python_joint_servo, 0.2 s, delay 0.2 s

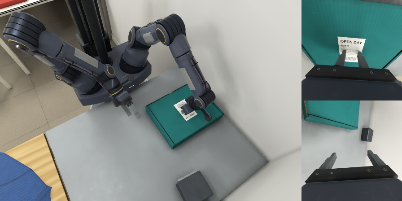R joints -27 22 12 139 64 -39 -144, 403 -41 193, 72 16 -67, 66 14 74, 100. L joints -18 51 -35 84 5 67 -8, 475 237 85, -31 0 -95, 1 -100 0, 36. Torso joints 475. Base. Camera 781 -181 985, -43 27 -86, 52 85 0
right.servo_j([-0.477, 0.379, 0.206, 2.425, 1.120, -0.672, -2.522])
right.gripper.move(0.100)
left.servo_j([-0.322, 0.892, -0.605, 1.466, 0.089, 1.162, -0.136])
left.gripper.move(0.036)
torso.move(0.475)
base.move(0.000, 0.000, 0.000)

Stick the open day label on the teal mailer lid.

right.servo_j([-0.476, 0.381, 0.206, 2.425, 1.119, -0.672, -2.520])
left.servo_j([-0.330, 0.875, -0.606, 1.530, 0.083, 1.118, -0.136])
